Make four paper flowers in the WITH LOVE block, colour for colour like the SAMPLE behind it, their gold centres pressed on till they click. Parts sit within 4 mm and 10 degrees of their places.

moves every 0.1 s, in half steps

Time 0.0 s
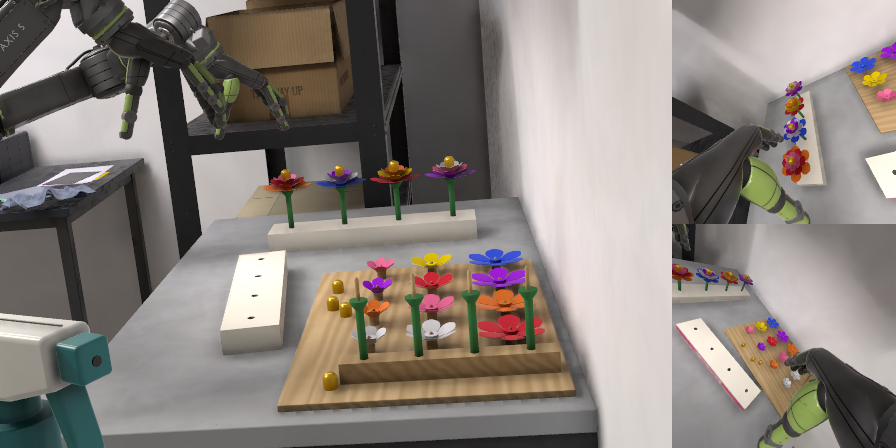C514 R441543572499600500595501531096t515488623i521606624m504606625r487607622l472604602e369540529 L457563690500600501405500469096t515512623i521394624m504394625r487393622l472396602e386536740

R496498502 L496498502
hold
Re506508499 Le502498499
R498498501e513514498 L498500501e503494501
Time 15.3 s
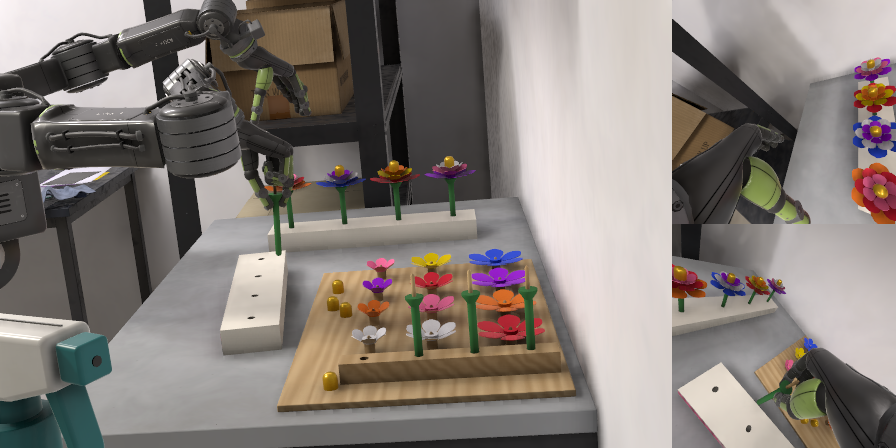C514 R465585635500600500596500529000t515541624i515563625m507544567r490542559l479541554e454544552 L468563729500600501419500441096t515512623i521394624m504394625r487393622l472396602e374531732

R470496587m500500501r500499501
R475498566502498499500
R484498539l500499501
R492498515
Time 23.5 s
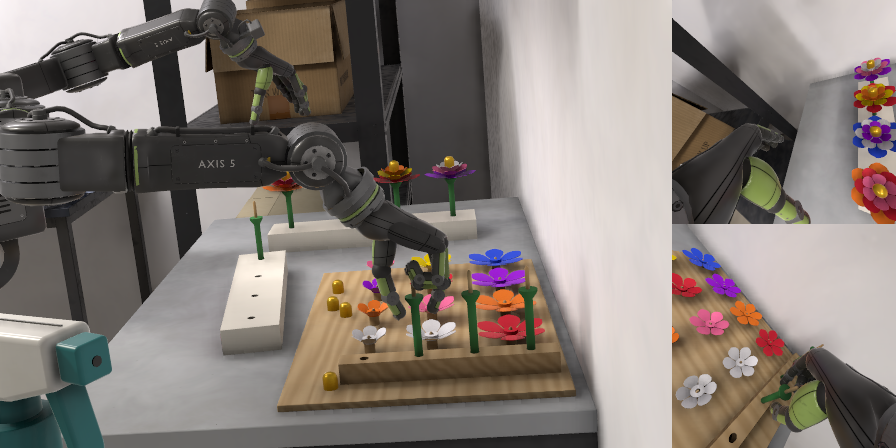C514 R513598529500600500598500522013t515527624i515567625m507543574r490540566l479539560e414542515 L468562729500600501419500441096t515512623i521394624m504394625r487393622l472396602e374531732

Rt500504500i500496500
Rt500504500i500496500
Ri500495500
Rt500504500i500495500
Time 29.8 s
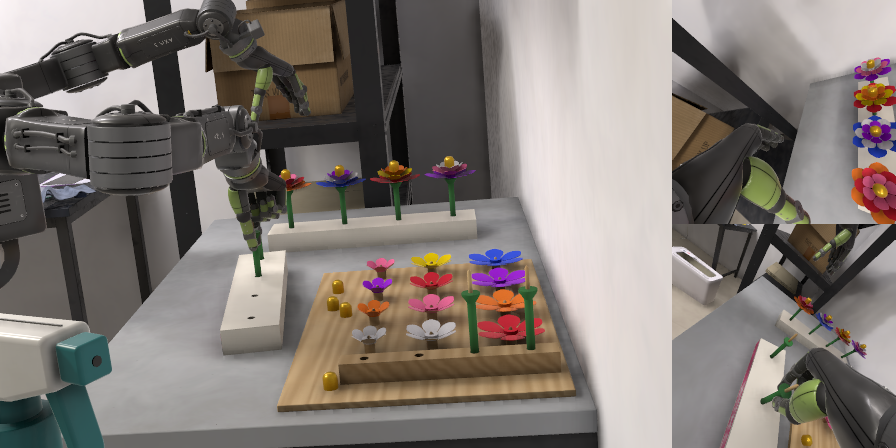C514 R457598627500600504522496598002t515534625i516558626m507544566r490541559l478541554e435544528 L468563729500600501419500441096t515512623i521394624m504394625r487393622l472396602e374531732

Rt500495500i499505500
R497494499t500486500i499514500m500499503r500500502l500500502
R496492500t500489500m500498504r500500503
R496484502m500498504r500500504l501498503
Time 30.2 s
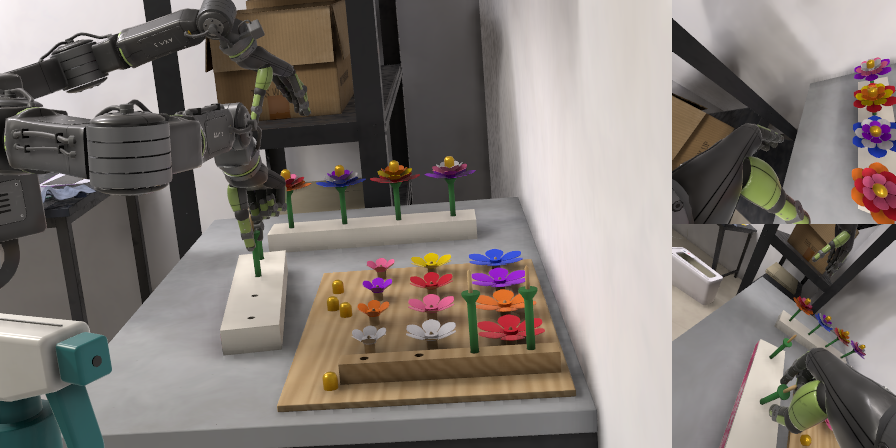C514 R457597627500600504522496598019t515523625i515571626m507542569r490541562l478541555e435544528 L468563729500600501419500441096t515512623i521394624m504394625r487393622l472396602e374531732

R498474501m500500502l501498503
R497456499m499502504r500500502l501499503
R502440495500502500500r500500502l500500502
R514436475500510500500m500500502r500500502
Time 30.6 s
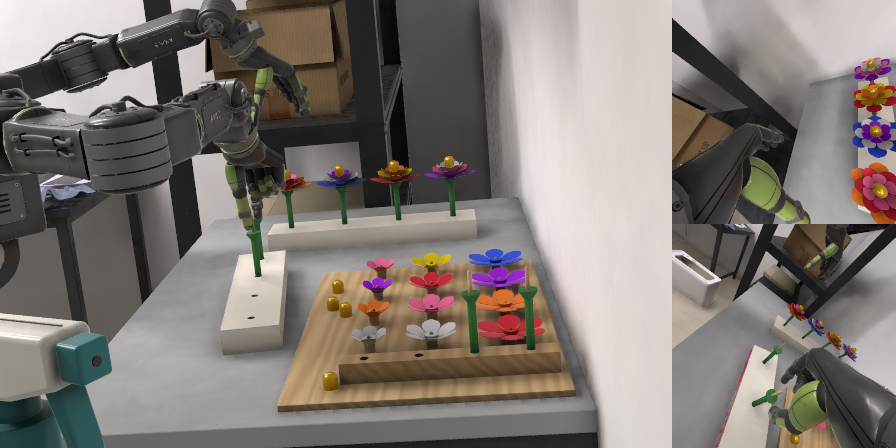C514 R458587626500600504523496597022t515521625i515573626m506543573r490541565l479539559e435543528 L468563729500600501419500441096t515512623i521394624m504394625r487393622l472396602e374531732

R530440454501518502500m500500501l500500501
R543462434499526503500
R550486426498532501500
R548496427498536501500e458506474 Le504500498
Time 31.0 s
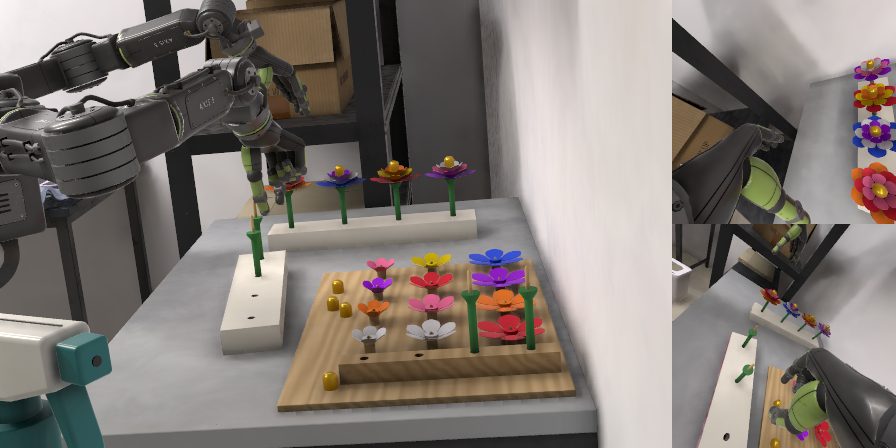C514 R468581612500600504543497590022t515521625i515573626m506543574r490541566l478539560e426542521 L468562728500600501419500441096t515512623i521394624m504394625r487393622l472396602e374531732

R547498432498536501500
R544496436500536500500
R540498437498536501500
R539496440498536501500
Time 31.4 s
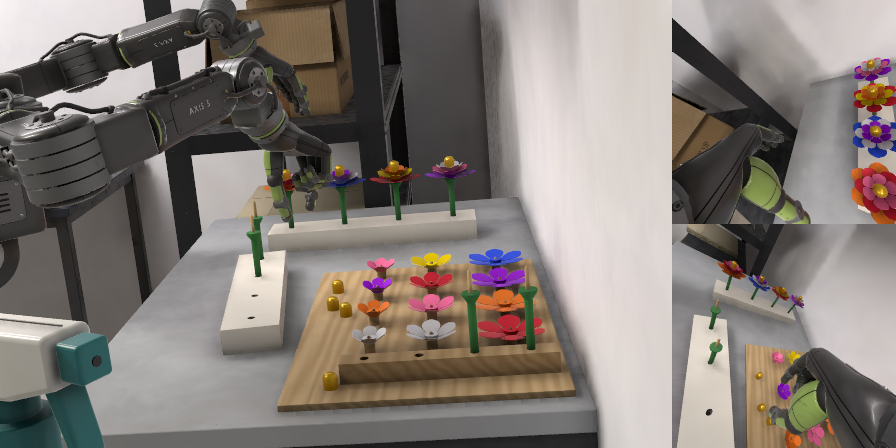C514 R478581598500600503566498575022t515521625i515573626m506543574r490541566l478539560e419543517 L468563729500600501419500441096t515512623i521394624m504394625r487393622l472396602e374531732

R538496441498536501500
R539498443498536501500
R537498444497536499500
R537496444499536498500
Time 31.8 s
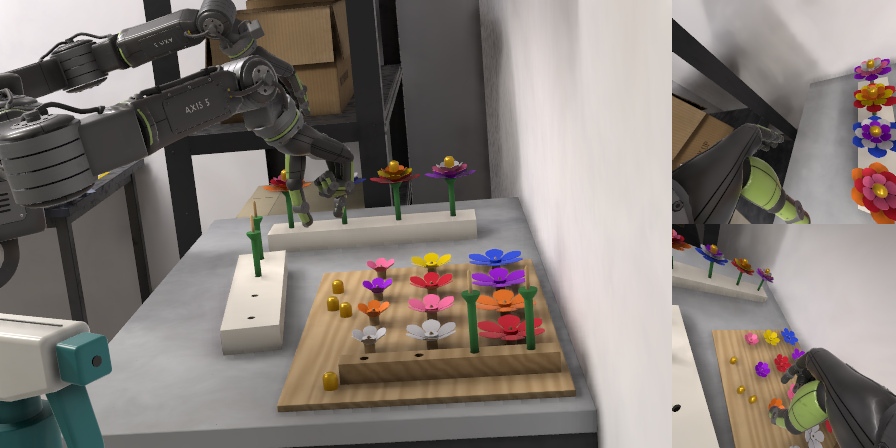C514 R487581585500600502584499555022t515521625i515573626m506543574r490541566l478539560e415542515 L468563729500600501419500441096t515512623i521394624m504394625r487393622l472396602e374531732

R537496444500536500500
R536496446498536501500
R536496446498538501500e504506500
R536496446499538498500
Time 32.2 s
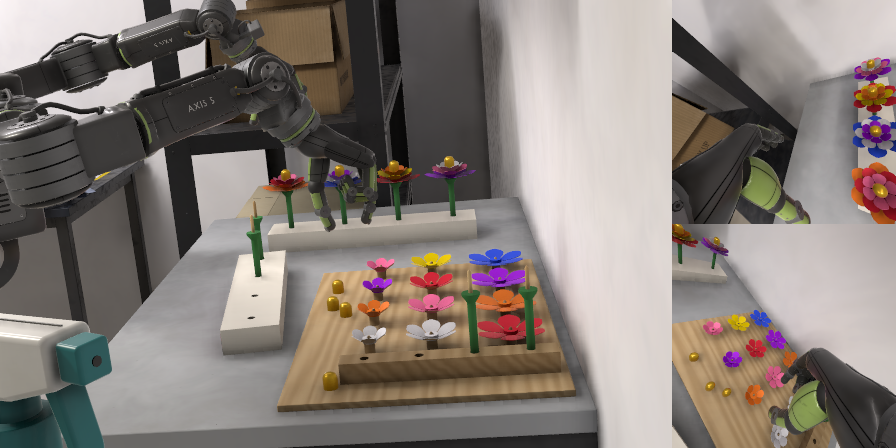C514 R496580573500600502596500529022t515521625i515573626m506543574r490541566l478539560e415542515 L468563729500600501419500441096t515512623i521394624m504394625r487393622l472396602e374531732

R538496445499536498500
R537496444497536499500
R537496444498536501500
R537498444498536501500
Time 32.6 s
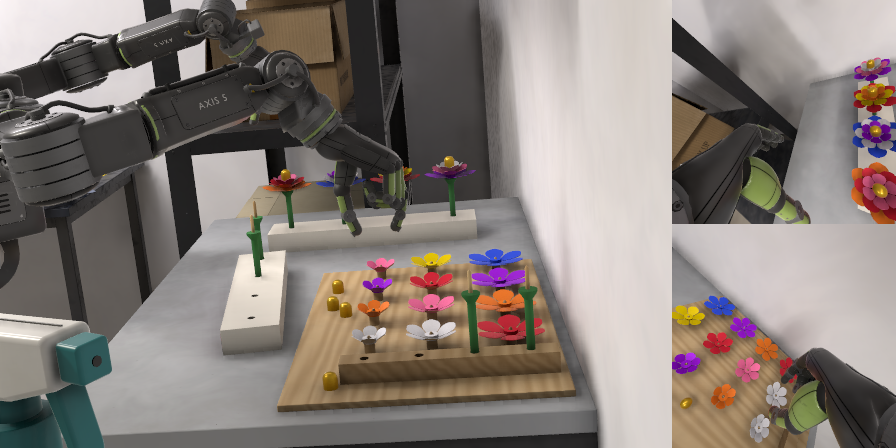C514 R505580561500600502600500502022t515521625i515573626m506543574r490541566l478539560e417542516 L468562729500600501419500441096t515512623i521394624m504394625r487393622l472396602e374531732

R539496443499536498500
R539496440499536498500
R540496437497536499500
R541496435498536501500
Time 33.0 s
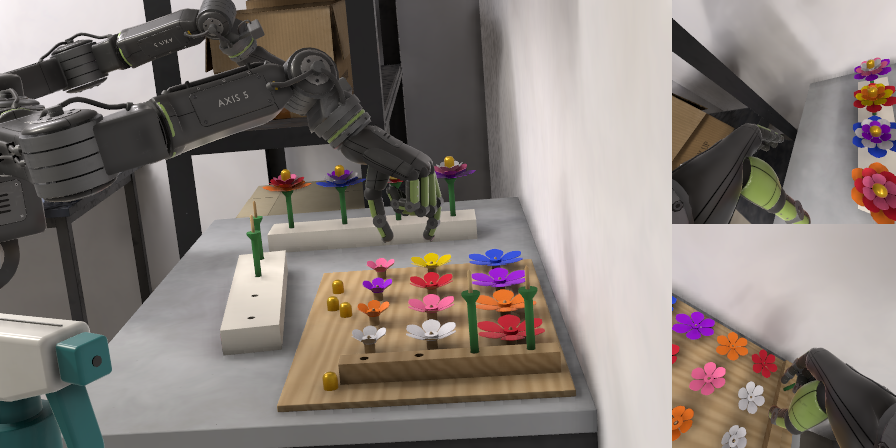C514 R514580547500600501597500475022t515521625i515573626m506543574r490541566l478539560e421541518 L468563729500600501419500441096t515512623i521394624m504394625r487393622l472396602e374531732

R545496433500536500500
R549500428497536499500
R550504426497532499500
R540508437497526499500
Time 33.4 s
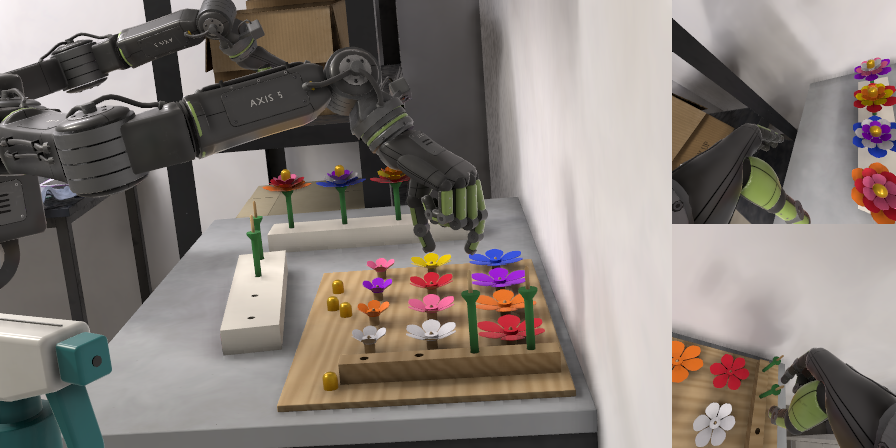C514 R526581531499600501587501452022t515521625i515573626m506543574r490541566l478539560e429542523 L468563729500600501419500441096t515512623i521394624m504394625r487393622l472396602e374531732

R529508454499518498500
R513504478499508498500
hold
hold
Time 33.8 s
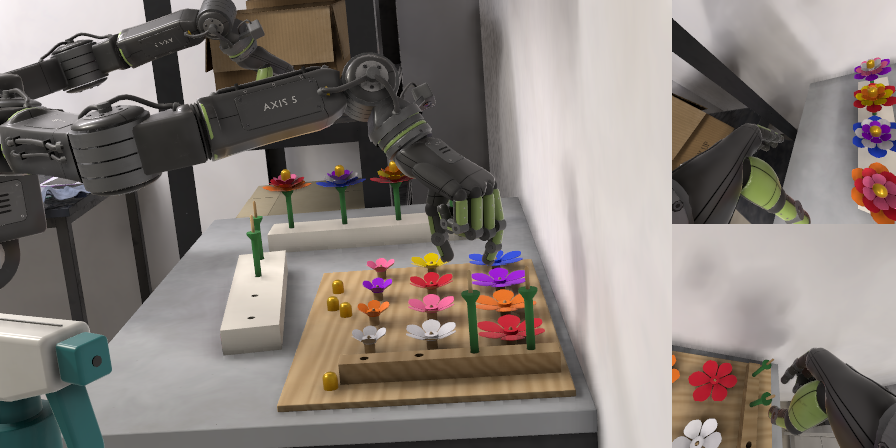C514 R529583527500600500585500447022t515521625i515573626m506543574r490541566l478539560e432542526 L468563729500600501419500441096t515512623i521394624m504394625r487393622l472396602e374531732

R497514499
R499534498499500498500
R499542498
R498540501
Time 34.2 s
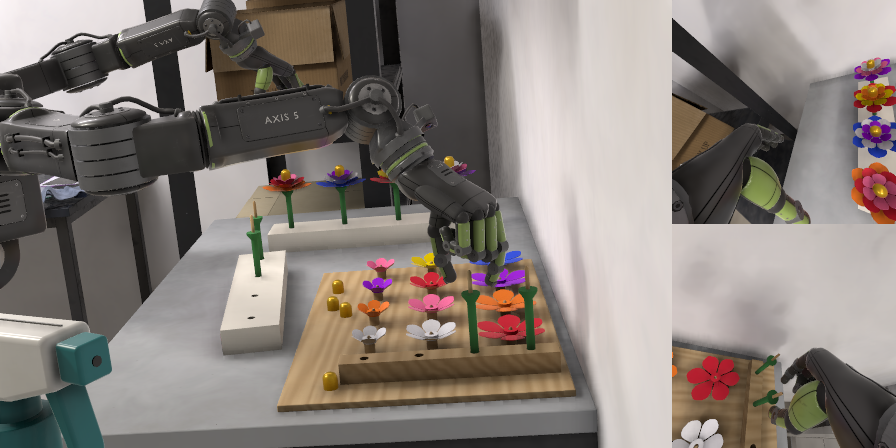C514 R529590527500600500585500447022t515521625i515573626m506543574r490541566l478539560e432543525 L468563729500600501419500441096t515512623i521394624m504394625r487393622l472396602e374531732

R498536501
R496532502
R496524502
R496516502
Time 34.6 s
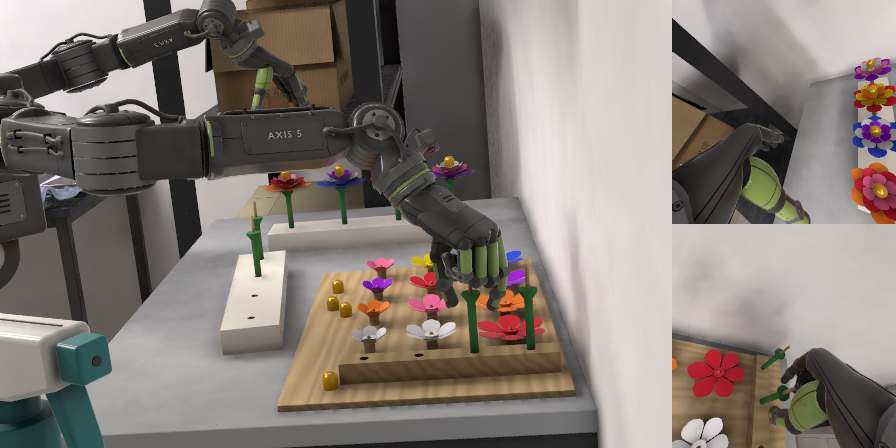C514 R529597527500600500584500446022t515521625i515573626m506543574r490541566l478539560e432543525 L468563729500600501419500441096t515512623i521394624m504394625r487393622l472396602e374531732

R498506501
hold
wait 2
Rt500506500i500493500
R496498500
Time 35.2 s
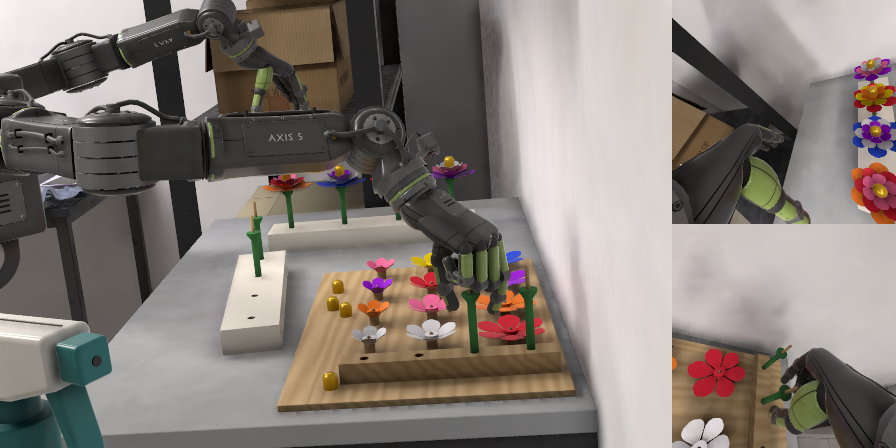C514 R529598527500600500584500446020t515523625i515571626m506543574r490541566l478539560e432543525 L468563729500600501419500441096t515512623i521394624m504394625r487393622l472396602e374531732

Rt500506500i500493500
Rt500505500i500493500
Rt500505500i501493500
Rt500505500i501492500
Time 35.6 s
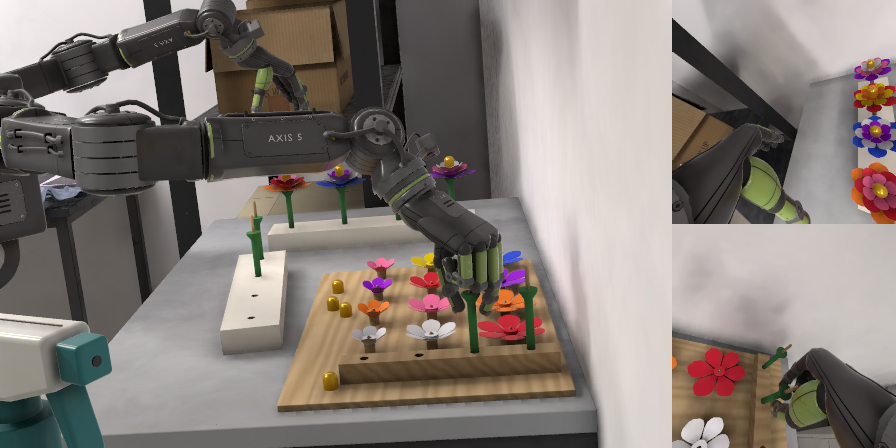C514 R529598527500600500584500447007t515530625i515562626m506543574r490541566l478539560e432543525 L468563729500600501419500441096t515512623i521394624m504394625r487393622l472396602e374531732

Rt500505500i501493500
Rt500505500i501493500
Rt500506500i501493499
Rt500505498i501493497
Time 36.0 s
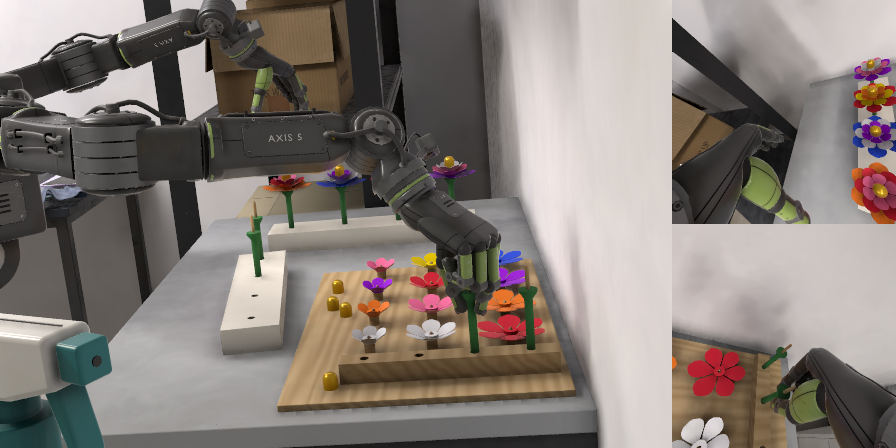C514 R529598527500600500584500446002t515533626i516556627m506543574r490541566l478539560e432543525 L468563729500600501419500441096t515512623i521394624m504394625r487393622l472396602e374531732

Rt501508497i501492497m500500497r500500497l501500497
hold
R496482502t501506498i501495498m500500497r500500497
R496460502t501505499m500500497r500500497l500501498
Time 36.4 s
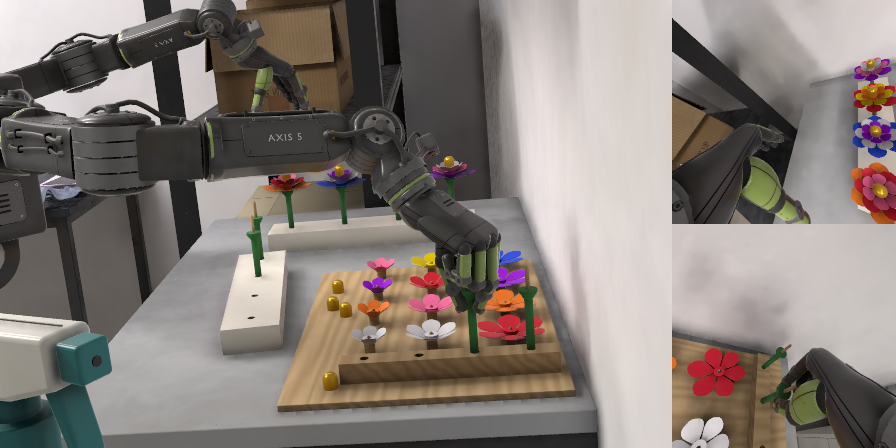C514 R529597527500600500584500446000t515534624i517555626m506543571r490541563l479539557e432543525 L468563729500600501419500441096t515512623i521394624m504394625r487393622l472396602e374531732

R489446510500496500500r500501498
R474444524500490500500i500495499
R460458540500480500500
R447480555500470500500e462498472
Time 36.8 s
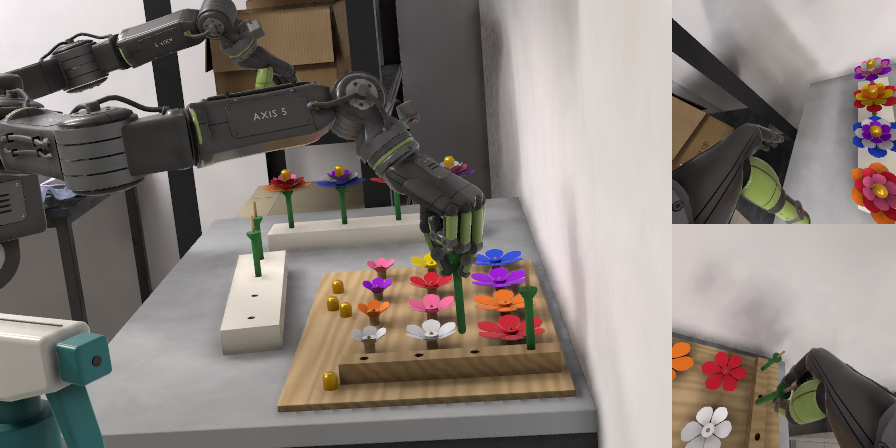C514 R525587532501600500589499453000t515535624i516554626m506543569r490541561l479540555e427541522 L468563729500600501419500441096t515512623i521394624m504394625r487393622l472396602e374531732

R441494561500464500500e457500472
R443498560500462500500t500503499i501497499e462498477
R447498555501462502500i501497499e466498481
R451500554501462502500t499502501i500500501m500500506r500499505l500499504e470502484
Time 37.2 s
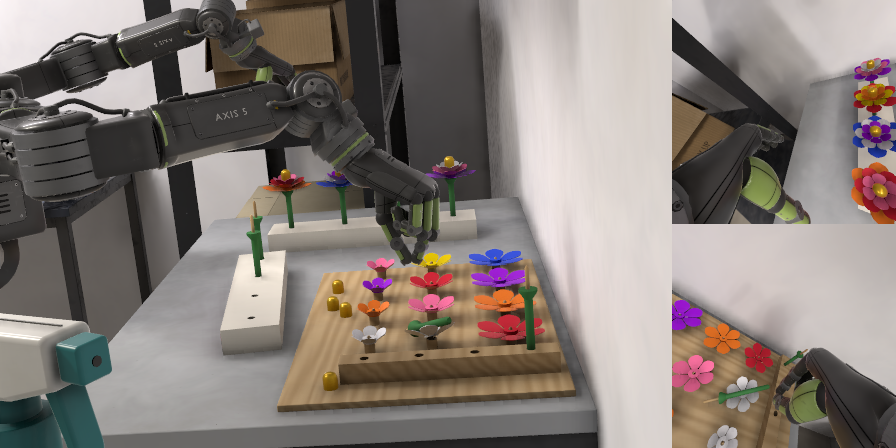C514 R513586544501600499598499479000t516538624i517551625m506543569r490541561l479540555e418541517 L468562729500600501419500441096t515512623i521394624m504394625r487393622l472396602e374531732

R453498553501462502500t499502501
R453498548500464500500t499504500
R453498546500462500500t500503499i500497499
R454498547501462502500t501506498i501492498m500500498r500500498l501500499
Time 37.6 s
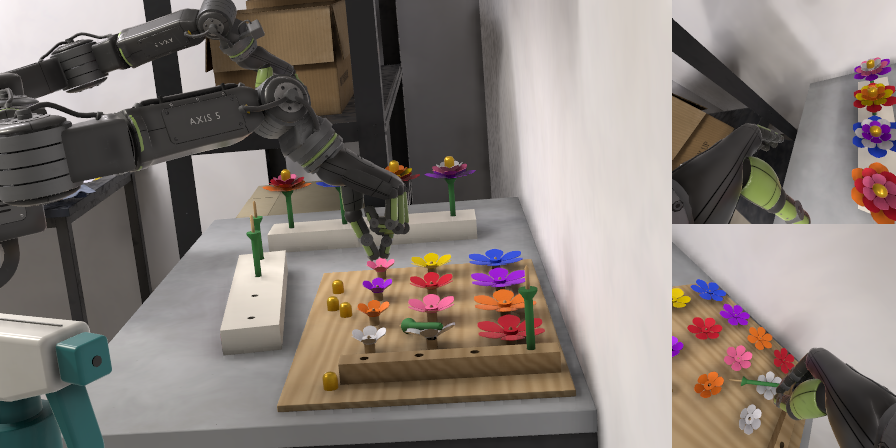C514 R503587555501600499600499507000t515540625i517552626m506543574r490540566l478539559e412541514 L468563729500600501419500441096t515512623i521394624m504394625r487393622l472396602e374531732

R470496533501474502500t501504498i501494498m500500497r500500497l501500497
R487498513t500504499m500500497r500500497
R496498502m500500497r500500497l500500498
Rm500500497r500501498l500501498
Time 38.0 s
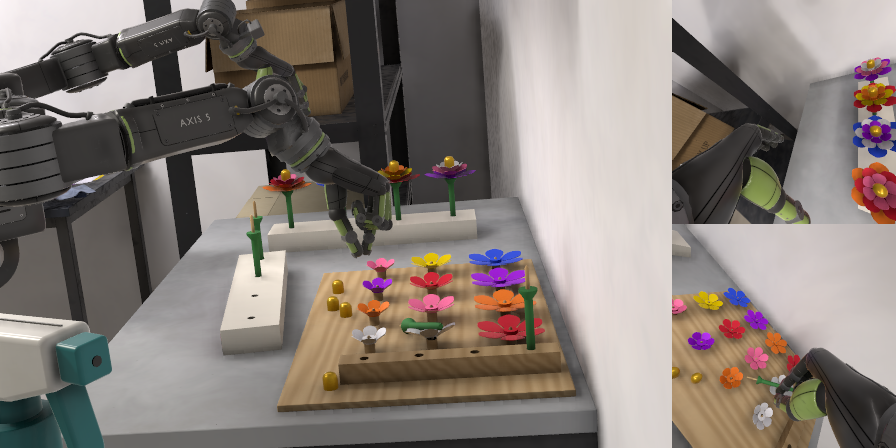C514 R499587559500600499598500519000t515539625i517551625m506543571r490540562l479539556e410541513 L468563729500600501419500441096t515512623i521394624m504394625r487393622l472396602e374531732

hold
R499502503494498496500t500503498i500498499
R505512506484496490500t500497499i499504500m500500502r500500502l500500502
R512520510477494485500t500491500i499512501m500500505r500498503
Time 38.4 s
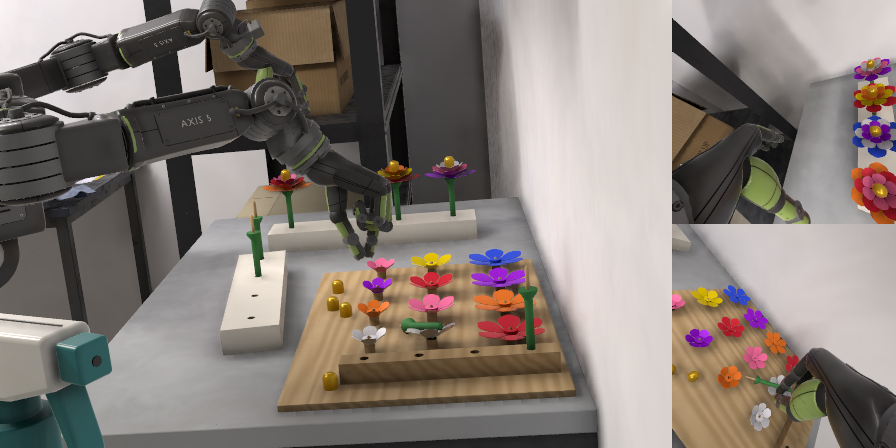C514 R500588559503600494598498520000t515539624i517552625m506543569r490541561l479540555e411541514 L468562729500600501419500441096t515512623i521394624m504394625r487393622l472396602e374531732

R515524513471492483500t500489500i498513500m500500505r500498503
R515526513471492483500m500500502r500500502l500500502
R514526511471492483500t500496500i499505500m500500501r500500502
R514526511470492481500
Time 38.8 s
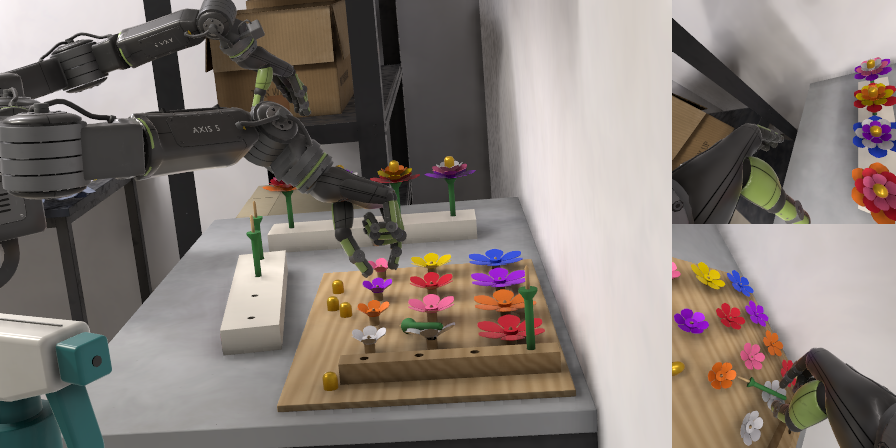C514 R504594561517595474596491527010t515529624i515564625m506543574r490540565l478540558e416540516 L468563729500600501419500441096t515512623i521394624m504394625r487393622l472396602e374531732

R513528512470492481500r500500501l500499501
R513528512470492481500l501499501
R514526511471492483500
R514524511472492485500
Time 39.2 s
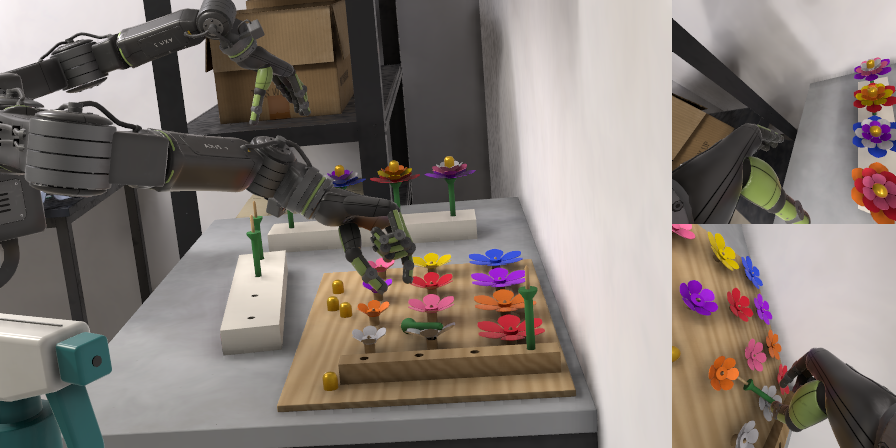C514 R508600563531584456592485536011t515528624i515565626m506543574r490540566l479539559e422541519 L468563729500600501419500441096t515512623i521394624m504394625r487393622l472396602e374531732

R512522510475492486500t500501500
R508514507483494488500
hold
R497498499
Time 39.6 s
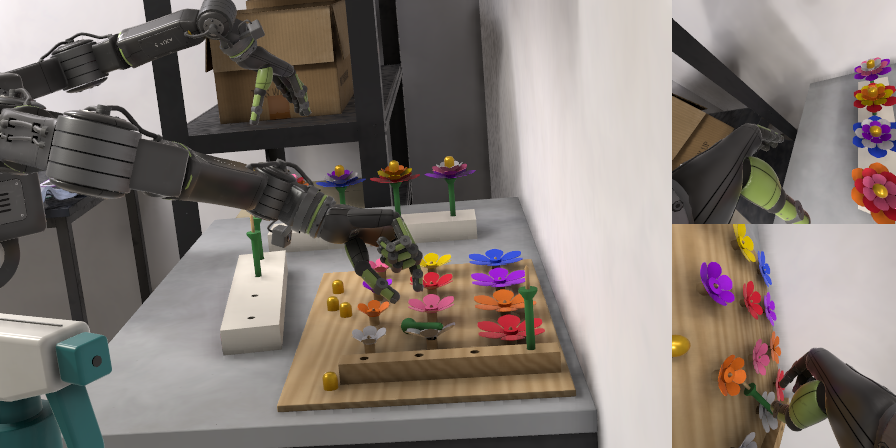C514 R511604564539575447589483542010t515529624i515565626m506543574r490540566l479539559e427542522 L468563729500600501419500441096t515512623i521394624m504394625r487393622l472396602e374531732

hold
hold
hold
R499520498
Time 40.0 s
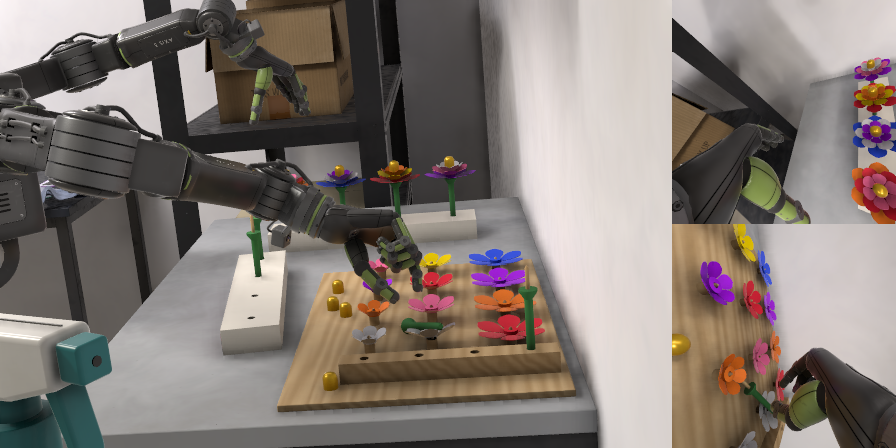C514 R511604563539575447589483541010t515529624i515565626m506543574r490540566l479539559e426542522 L468562729500600501419500441096t515512623i521394624m504394625r487393622l472396602e374531732

R502540495499500498500
R504542489
R505532488
R505522488
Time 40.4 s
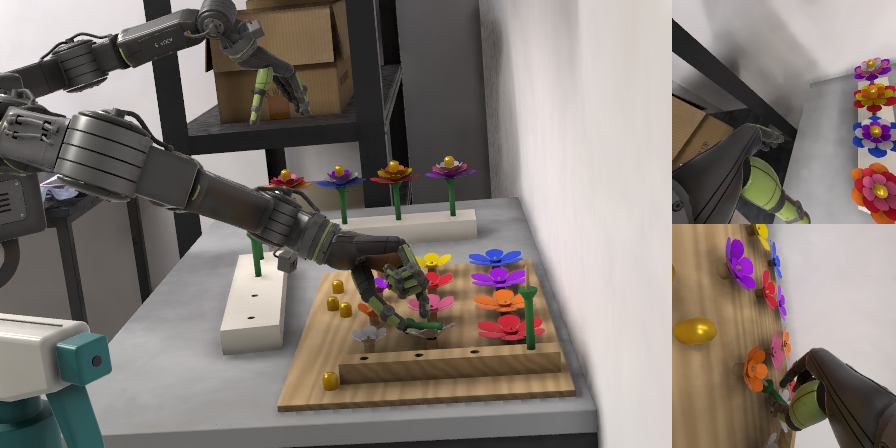C514 R513613561539575447589482541010t515529624i515565626m506543574r490540566l479539559e429543523 L468563729500600501419500441096t515512623i521394624m504394625r487393622l472396602e374531732

R504514489
R502506495
hold
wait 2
Rt500504500i501495500
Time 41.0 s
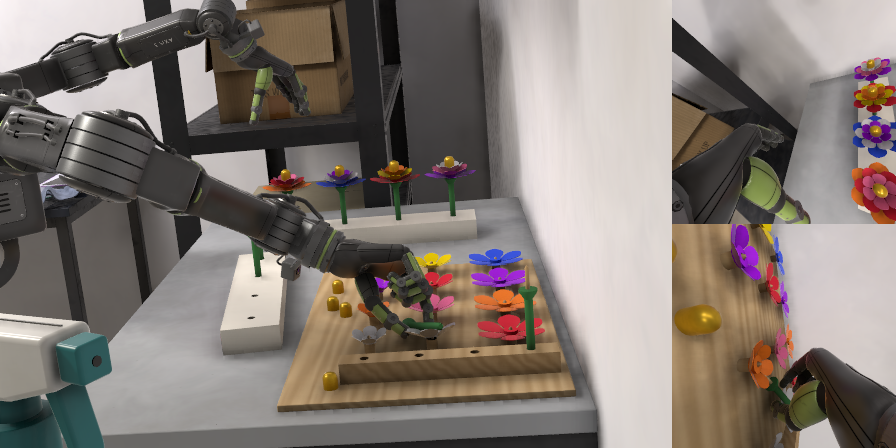C514 R513615560539575447589482541010t515529624i515565626m506543574r490540566l479539559e429544524 L468563729500600501419500441096t515512623i521394624m504394625r487393622l472396602e374531732

hold
Rt500504500i500494500
Rt500503500i500494500
Rt500503500i501494500
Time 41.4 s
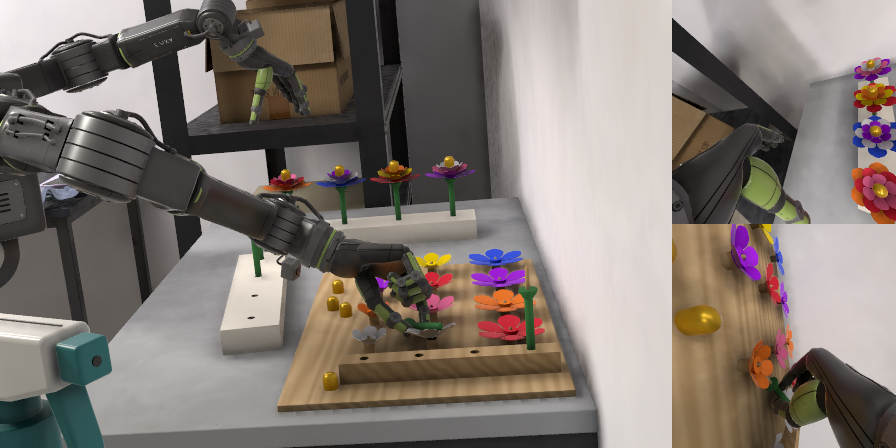C514 R513615560539575447589482541002t515534624i516558626m506543574r490540566l479539559e429544524 L468563729500600501419500441096t515512623i521394624m504394625r487393622l472396602e374531732

Rt500503500i501494499
Rt500501500i501497499
Rt501505498i501493497m500500498r500501498l500500499
R499492498i501494498m500500497r500500497l500500497
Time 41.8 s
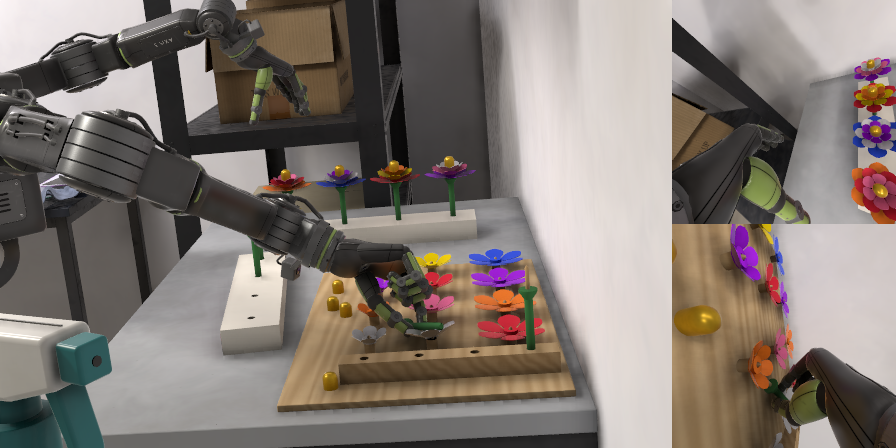C514 R513615560539575447589482541001t515534624i516555626m506543574r490540566l479539559e429544524 L468563729500600501419500441096t515512623i521394624m504394625r487393622l472396602e374531732

R497484499t501507498m500500497
R498476501m500500497r500500497l500500497
R498468501m500500497r500500497
R497462499i501494498m500500497l500501498
